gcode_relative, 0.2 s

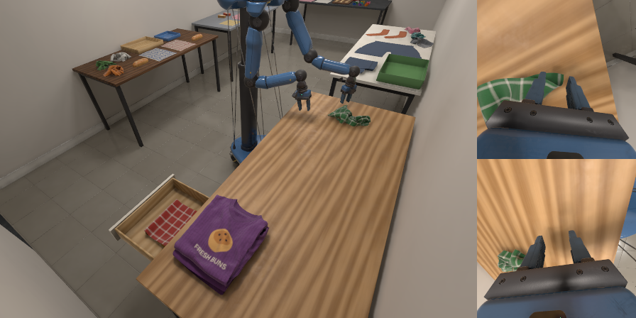R 395 -135 912, 26 0 -97, -97 0 -26, 48. L 585 211 848, -1 0 -100, 62 78 -1, 42. Base. Camera 813 -1556 1798, -41 60 -68, 84 54 -4

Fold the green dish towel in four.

T2 G91 G1 X-2.2 Y-8.3 Z7.7 A0.0 B0.0 C0.5 S49.6
